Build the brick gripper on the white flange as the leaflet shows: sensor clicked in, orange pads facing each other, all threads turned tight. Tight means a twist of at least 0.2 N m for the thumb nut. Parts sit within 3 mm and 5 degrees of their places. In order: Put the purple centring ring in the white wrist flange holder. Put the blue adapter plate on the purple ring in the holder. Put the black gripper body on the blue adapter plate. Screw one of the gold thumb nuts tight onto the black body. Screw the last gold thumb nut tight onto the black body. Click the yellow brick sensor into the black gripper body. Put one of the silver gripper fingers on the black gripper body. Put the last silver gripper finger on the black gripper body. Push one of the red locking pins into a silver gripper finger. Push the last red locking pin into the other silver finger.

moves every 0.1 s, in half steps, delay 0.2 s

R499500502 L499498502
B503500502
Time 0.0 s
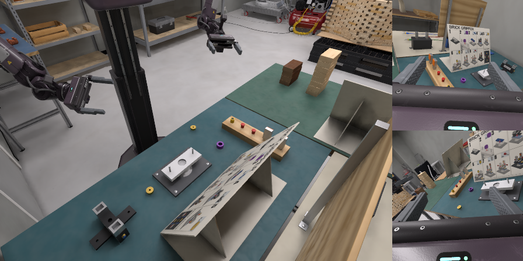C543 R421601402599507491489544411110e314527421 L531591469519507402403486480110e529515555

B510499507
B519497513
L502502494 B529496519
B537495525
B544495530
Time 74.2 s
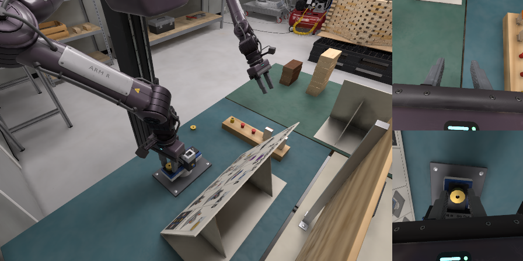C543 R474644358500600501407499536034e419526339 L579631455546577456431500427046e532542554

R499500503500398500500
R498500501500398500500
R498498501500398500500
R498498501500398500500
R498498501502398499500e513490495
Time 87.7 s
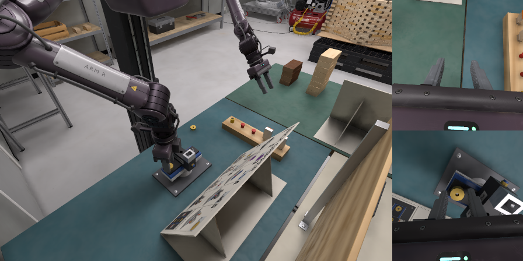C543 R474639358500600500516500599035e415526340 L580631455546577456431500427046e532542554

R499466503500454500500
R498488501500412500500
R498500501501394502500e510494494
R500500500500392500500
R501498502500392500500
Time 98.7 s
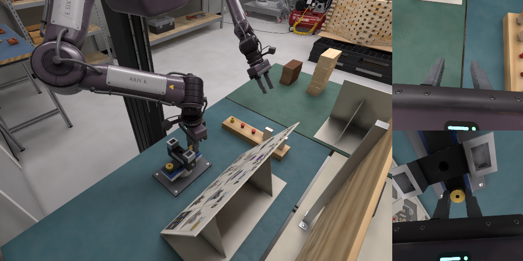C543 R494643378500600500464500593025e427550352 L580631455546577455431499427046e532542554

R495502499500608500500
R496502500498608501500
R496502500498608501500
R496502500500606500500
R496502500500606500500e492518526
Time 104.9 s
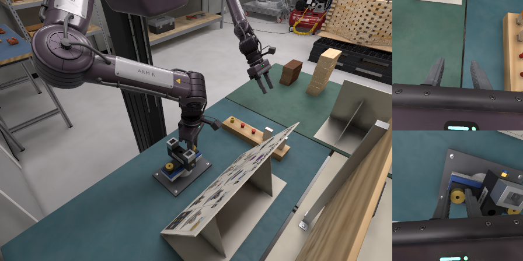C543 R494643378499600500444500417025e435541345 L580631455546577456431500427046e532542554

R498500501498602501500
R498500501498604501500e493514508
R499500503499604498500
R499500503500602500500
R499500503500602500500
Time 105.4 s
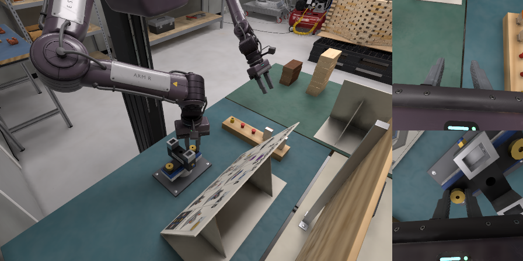C543 R494644378500600500400500501025e431545347 L579631455546577456431499427046e532542554

R499500503499602498500
R499500503500602500500
R499500503500602500500
R501500502499604498500
R501500502500604500500
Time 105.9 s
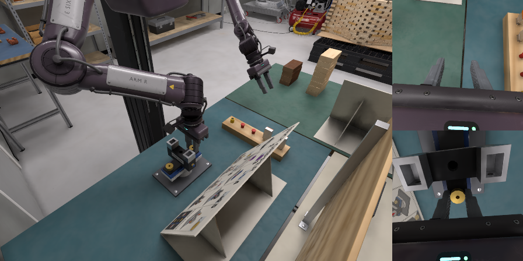C543 R493644378500600500445500584025e427550352 L580631455546577456431500427046e532542554

R501500502500602500500
R500500500497602499500e494516517
R500500500497602499500
R500500500499604498500
R500500500499604498500
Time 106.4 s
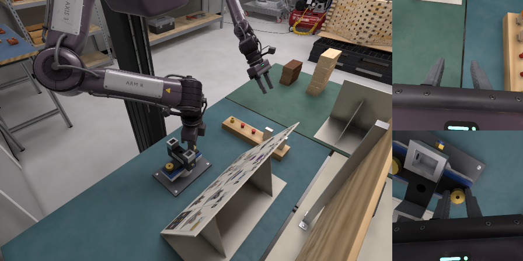C543 R493644378499600500530500596025e425554356 L579631455546577456431500427046e532542554

R500500500498602501500
R500500500498602501500
R500500500497596499510
R500500500499560498509
hold
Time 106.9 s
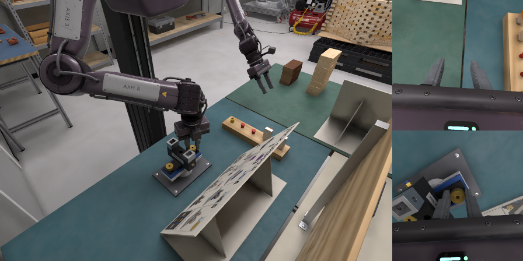C543 R494644378499600500598501519025e421561365 L580631455546577456431499427046e532542554

R500500500500502500500
hold
hold
hold
R496498500
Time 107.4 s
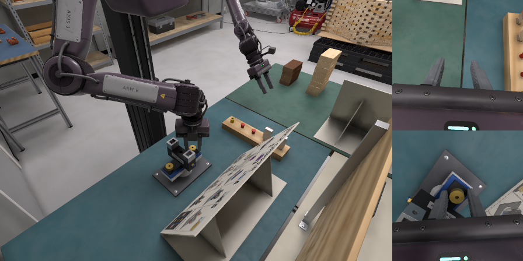C543 R494644378499600500600501502034e420561366 L580631455546577456431499427046e532542554

hold
hold
R498500501
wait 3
R498498501500456500500
R498498501500412500500
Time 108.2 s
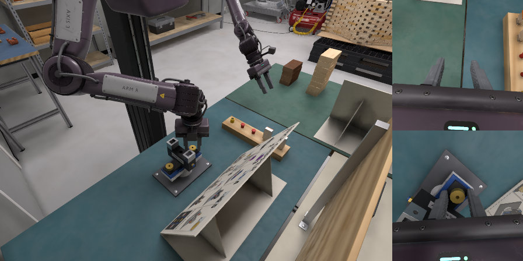C543 R494644378499600500600501502034e420561366 L580631455546577456431499427046e532542554

R499500498500400500500e516474463
R499500498500398500500
R497498499500398500500
R497498502502398499500
R498500501502398499500
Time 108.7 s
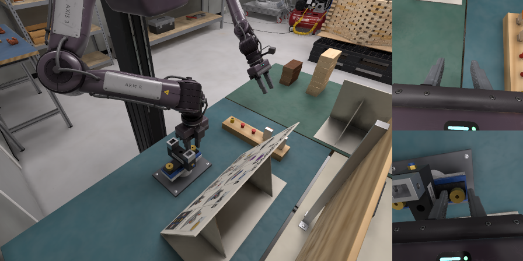C543 R494644378500600499567501575034e423556359 L580631455546577456431499427046e532542554

R499500498500398500500
R498498501500398500500
R498498501500398500500
R498498501501396502500
R498498501501396502500
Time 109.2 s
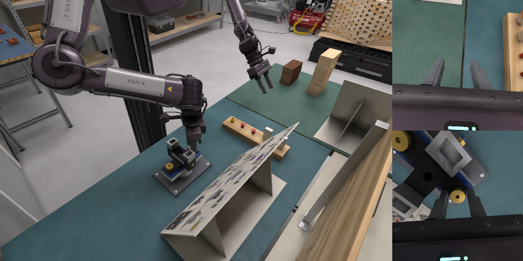C543 R494644378500600500476500597034e426551353 L580631455546577456431499427046e532542554

R497500499500398500500
R497500499502398499500
R498498501502398499500
R498498501500398500500
R498498501500398500500
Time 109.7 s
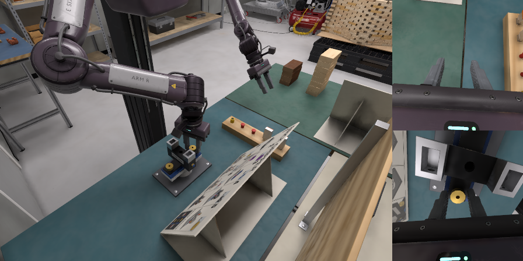C543 R494644378499600500403499524034e431546348 L580631455546577456431500427046e532542554

R498500501500398500500
R498500501500398500500
R498498501502398499500
R498498501502398499500e520480486
R497500499500398500500
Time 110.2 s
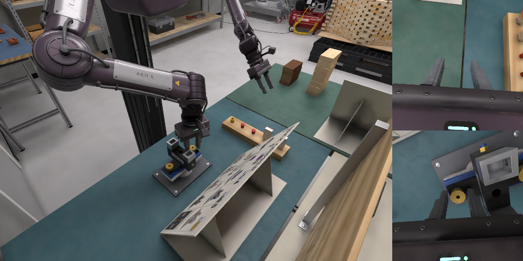C543 R494644378499600500426499433034e434542345 L580631455546577456431499427046e532542554

R497498499500398500500
R498498501500396500500
R498500501500398500500
R498500501503398501500
R498498501503398501500
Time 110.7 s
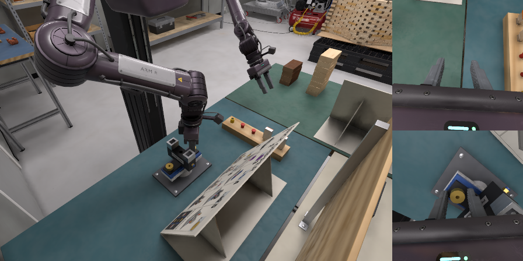C543 R494644378499600499515499401034e439538342 L580631455546577456431500427046e532542554

R498498501500404500500
R498498501500440500500
R498498501500480500500
R497500499
R497500499500500500466
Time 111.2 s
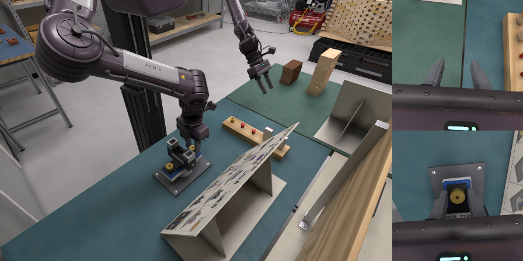C543 R494644378499600500572500431034e442535341 L580631455546577456431499427046e532542554

hold
hold
hold
hold
hold
R498500501499508498500
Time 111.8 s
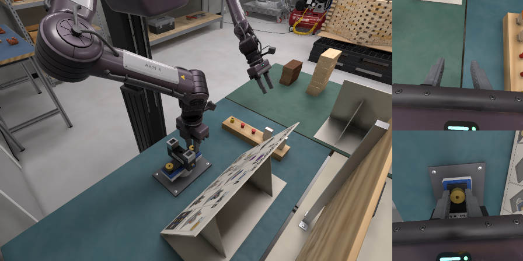C543 R494644378499600500573501431025e442535341 L580631455546577456431499427046e532542554

R498500501499544498500
R498500501499582498500
R498500501499600498500
R498500501499604498500
R498500501499602498500
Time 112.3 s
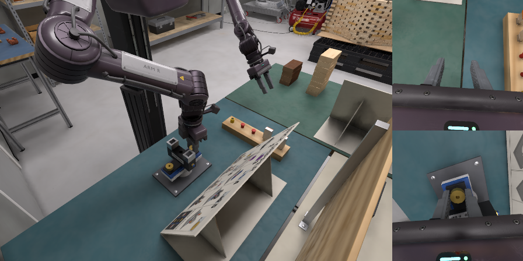C543 R494644378499600500547500412025e440536342 L580631455546577456431500427046e532542554

R498500501498602501500
R498500501498602501500
R498500501497602499500e492512507
R498500501497602499500
R498500501498602501500
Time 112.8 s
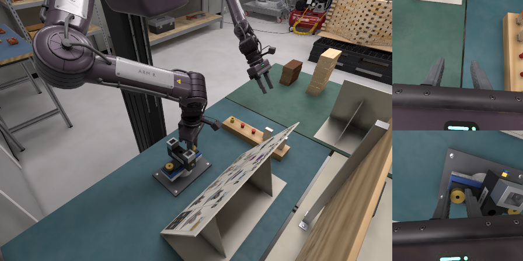C543 R494644378499600500444500417025e435541344 L580631455546577456431500427046e532542554

R498500501500604500500
R498500501500604500500
R498500501498602501500
R498500501498602501500
R498500501500602500500
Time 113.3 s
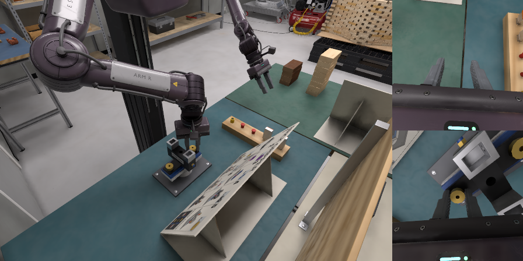C543 R494644378500600500400500501025e431545347 L580631455546577456431500427046e532542554

R498500501500602500500
R498500501500602500500
R498500501500604500500
R498500501500604500500
R498500501498602501500
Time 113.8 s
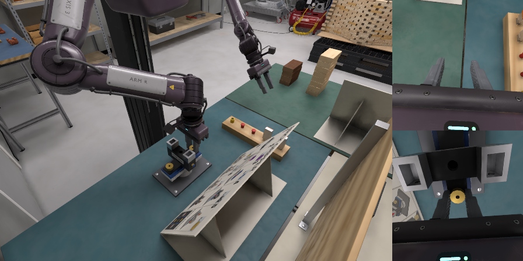C543 R494644378500600500445500583025e427550352 L580631455546577456431499427046e532542554

R498500501498602501500e496516516
R498500501499602498500
R498500501499602498500
R498500501498604501500
R498500501498602501500
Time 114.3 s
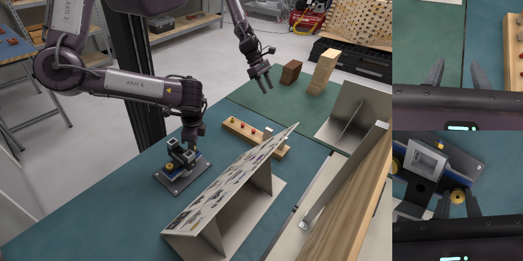C543 R494644378500600500539500592025e423555357 L580631455546577456431499427046e532542554

R498500501500602500500
R498500501500602500500
R498500501498596501510
R498500501498560501509
hold
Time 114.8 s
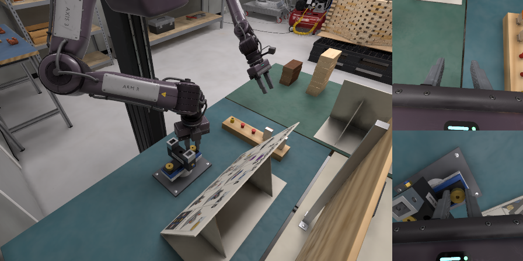C543 R494644378500600500598500519025e420561365 L580631455546577456431499427046e532542554

R498500501500502500500
hold
hold
hold
hold
R498498501500456500500
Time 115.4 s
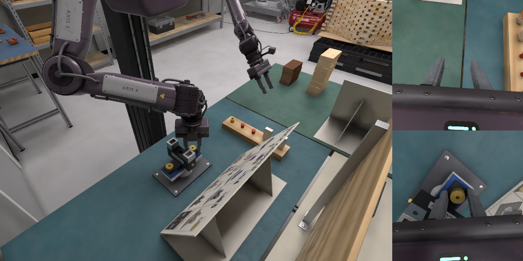C543 R494644378499600500600501502034e420561366 L580631455546577456431499427046e532542554

R500498500500412500500
R499500498502398499500e515474461
R497500499502398499500
R497498499500398500500
R498498501500398500500
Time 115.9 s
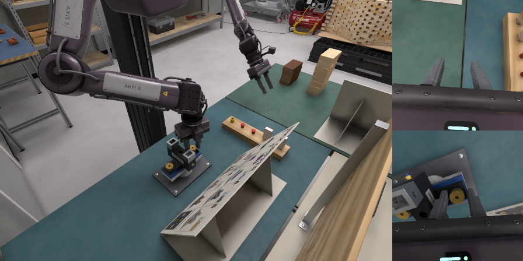C543 R494644378500600500574500567034e423556359 L580631455546577456431499427046e532542554

R498498501502398499500
R497498499500398500500
R498498501500398500500
R498500501500398500500
R498500501502398499500
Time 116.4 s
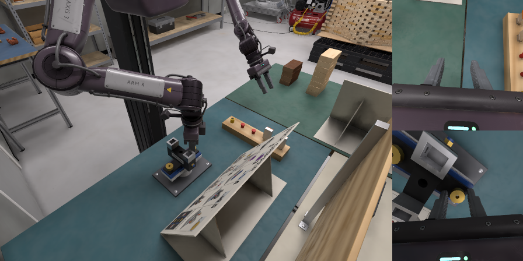C543 R494644378500600500485500599034e426552353 L580631455546577456431500427046e532542554

R498498501502398499500
R498498501500398500500
R498498501500396500500
R498498501500396500500
R497498499500398500500
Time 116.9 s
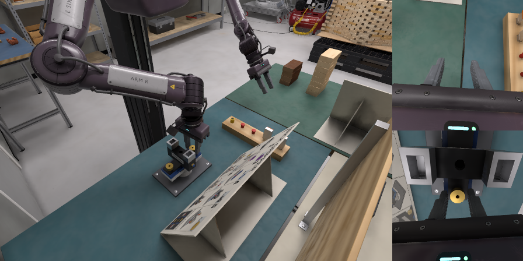C543 R494644378500600500414500551034e429548350 L580631455546577456431500427046e532542554

R498498501500398500500e522482485
R498500501500398500500
R497500499500398500500
R497498499503398501500
R500498500502398499500
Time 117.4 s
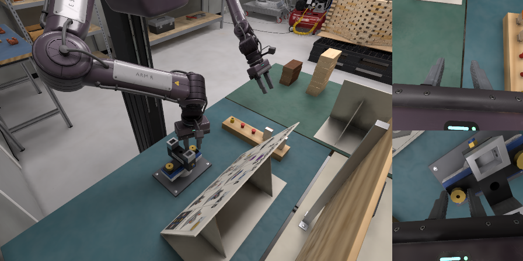C543 R494644378499600500410499457034e434543346 L580631455546577456431499427046e532542554

R498498501500398500500
R497498499500398500500
R498498501502398499500
R498500501500398500500
R498500501500398500500
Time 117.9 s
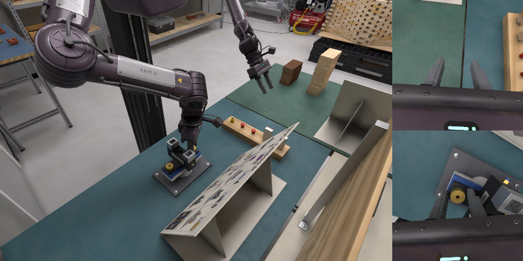C543 R494644378499600500495500400034e438539343 L580631455546577456431500427046e532542554

R500498500502398499500
R498498501502404499500
R497498499500440500500
R498498501500480500500
hold
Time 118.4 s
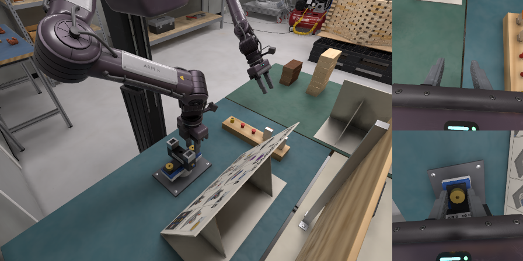C543 R494644378500600500571500430034e441535341 L580631455546577456431499427046e532542554

R497500502500500500466
hold
hold
hold
R497498499500508500500
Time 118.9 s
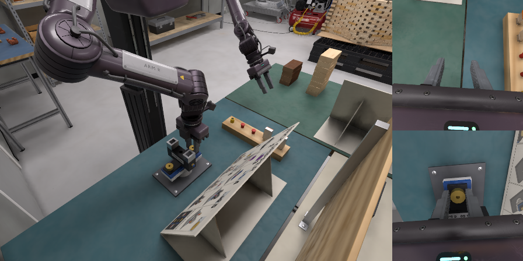C543 R494644378500600500572500431025e441535341 L580631455546577456431499427046e532542554

R497500499500544500500
R497500499500582500500e496508505
R498500501500600500500
R498500501500602500500
R498500501498602501500
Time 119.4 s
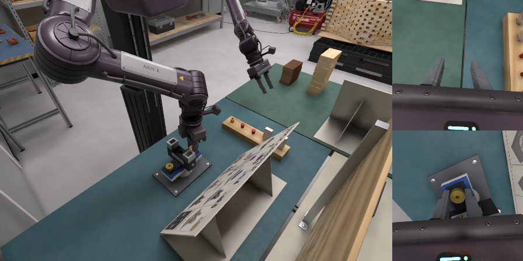C543 R494644378499600500528500404025e440537342 L580631455546577456431499427046e532542554

R498500501498602501500
R498500501498602501500
R498500501498604501500
R498500501497604499500
R498500501497602499500
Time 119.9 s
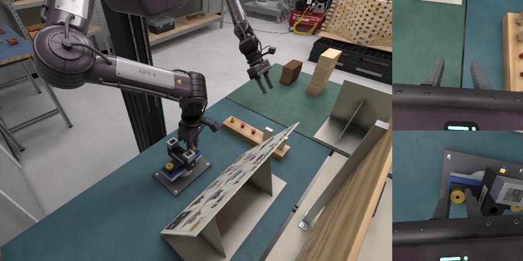C543 R494644378499600501436500423025e435541344 L580631455546577456431500427046e532542554

R498500501498602501500
R498500501500602500500
R499500503500602500500
R499500503498602501500
R499500503498604501500
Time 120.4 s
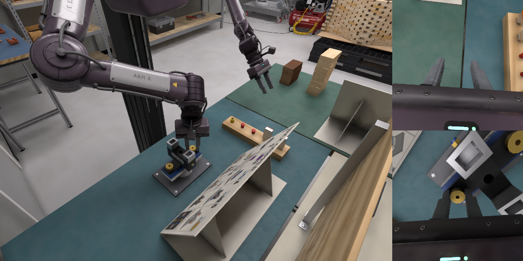C543 R494644378499600500401499510025e431545348 L580631455546577456431500427046e532542554

R499500503500602500500e493512511
R499500503500602500500
R499500503500604500500
R499500503499602498500
R501500502499602498500
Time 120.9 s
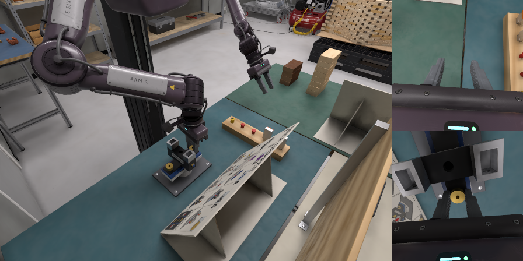C543 R493644378499600500445499584025e428549350 L580631455546577456431500427046e532542554

R501500502499602498500
R501500502499602498500
R500500500498604501500
R500500500498604501500
R500500500497602499500e491518521
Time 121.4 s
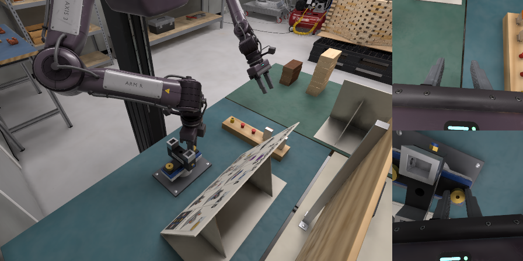C543 R493644378499600500548500588025e424555357 L579631455546577456431500427046e532542554

R500500500497602499500
R500500500497602499500
R500500500499596498510
R500500500500560500509
hold
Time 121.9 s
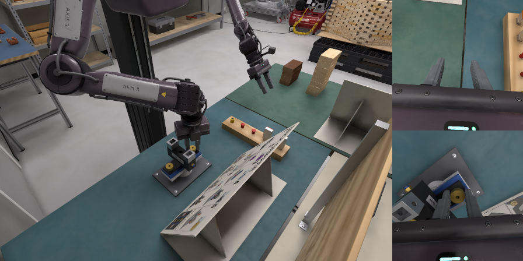C543 R494644378500600500599500511025e420560365 L580631455546577456431499427046e532542554

hold
hold
hold
hold
hold
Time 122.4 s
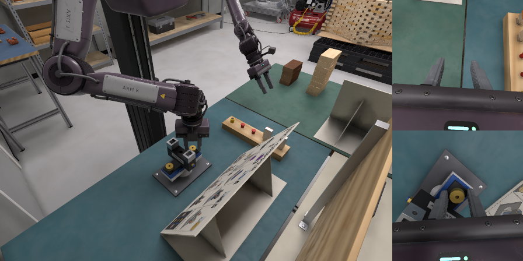C543 R494644378499600500600501502034e421561366 L580631455546577456431499427046e532542554

R496498500500458500500
R497500499500414500500
R499500498500398500500
R498500501502396499500
R498498501502398499500
R497498502500398500500e518478471
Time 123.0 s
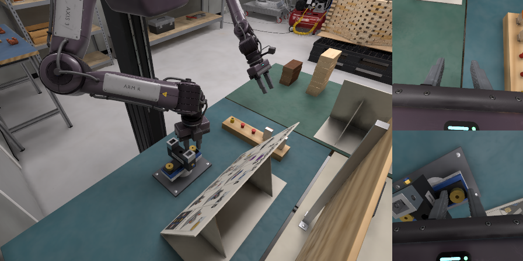C543 R494644378499600500586501552034e422558361 L580631455546577456431500427046e532542554

R498498501500398500500
R497498499500398500500
R498500501503398501500
R497500499503398501500
R497498499500398500500
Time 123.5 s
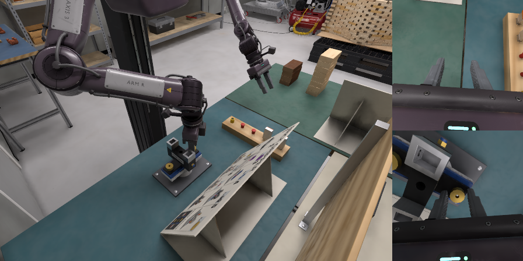C543 R494644378500600500495500600034e427551353 L580631455546577456431499427046e532542554

R498498501500398500500
R498500501500398500500
R498500501502396499500
R498498501502396499500
R498498501500398500500
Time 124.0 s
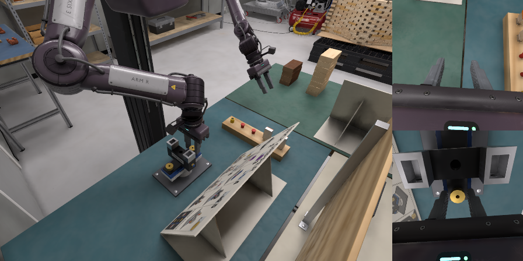C543 R494644378499600500414499551034e430547349 L580631455546577456431499427046e532542554

R498498501500398500500
R498498501502398499500
R498500501502398499500e520480486
R497500499500398500500
R499498498500398500500
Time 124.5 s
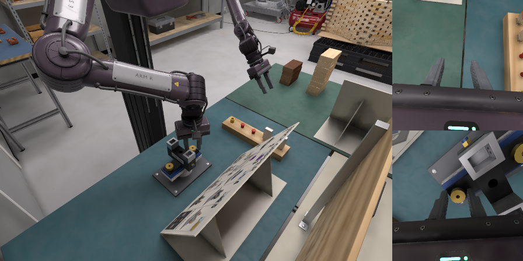C543 R494644378499600500406499466034e433544346 L580631455546577456431499427046e532542554

R498498501502398499500
R498498501502398499500
R497500499500398500500
R498500501500398500500
R498498501500398500500
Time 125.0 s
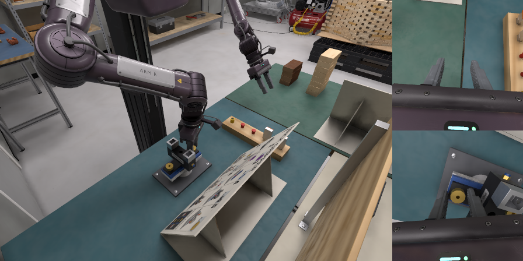C543 R494644378499600500486500401034e438538343 L580631455546577456431499427046e532542554

R498498501500396500500
R498498501502404499500
R498498501502442499500
R497500499500480500500
hold
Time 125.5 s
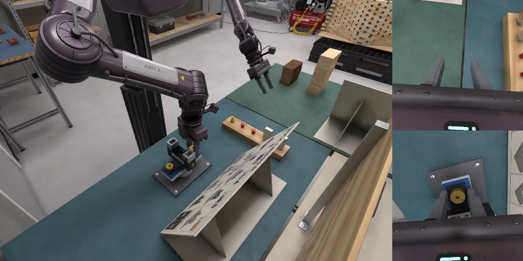C543 R494644378500600500566500425034e441535341 L580631455546577456431499427046e532542554

R498498501500502500466
R498498501
R498500501500500500500
hold
hold
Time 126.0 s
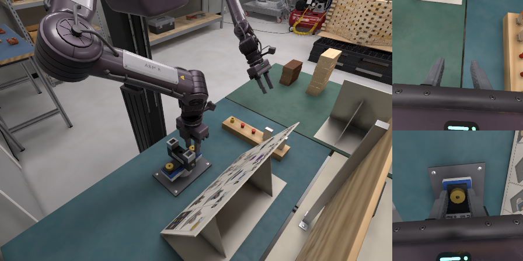C543 R494644378500600500572500431034e442535341 L580631455546577456431499427046e532542554

hold
R497498499500508500500
R497498499500544500500
R497498499500584500500
R498498501500600500500
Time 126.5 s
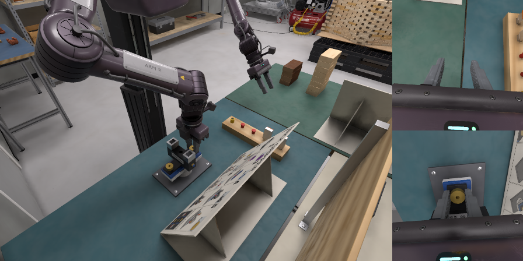C543 R494644378499600500567500426025e441535341 L580631455546577456431499427046e532542554

R498498501498604501500
R498498501498604501500
R498498501500604500500
R498498501497604499500e492512507
R498498501497602499500
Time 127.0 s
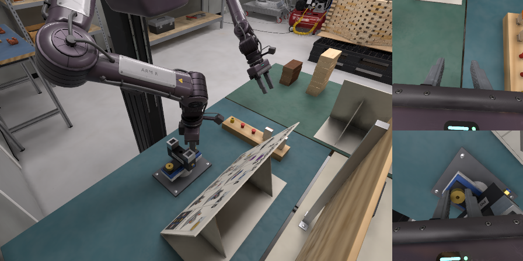C543 R494644378499600500478500402025e437540344 L580631455546577456431500427046e532542554

R498500501498604501500
R498500501500604500500
R498500501498604501500
R498500501498604501500
R499500503498604501500
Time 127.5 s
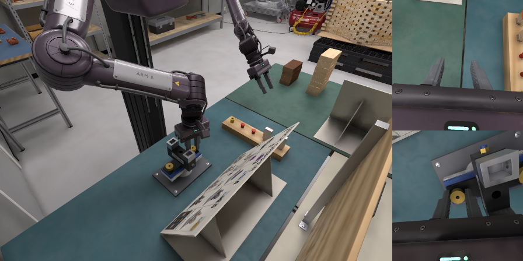C543 R494644378499600500410499456025e434543345 L580631455546577456431500427046e532542554

R499500503498604501500
R499500503500604500500
R499500503500604500500
R499500503500604500500
R499500503499598498500
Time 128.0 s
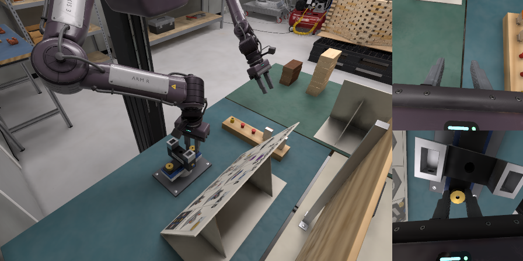C543 R493644378499600500414499551025e430547349 L580631455546577456431500427046e532542554

R498500501500560500500
R498500501500520500500e506500499
R498500501500504500500
hold
hold
